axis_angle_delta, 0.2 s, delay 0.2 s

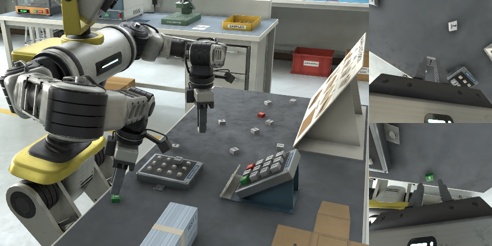R 195 -147 46, -26 -14 -96, 47 -88 0, 36. L 290 176 75, 0 1 -100, 51 -86 0, 20. Base. Camera 670 -878 588, -35 84 -41, 93 38 -1

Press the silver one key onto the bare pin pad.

right position: 0.0 0.0 0.0; rotation: -0.15 -0.45 -0.88 0.1
left position: 1.0 -11.0 -0.6; rotation: -0.02 0.01 -1.00 24.0; gripper: 0.0
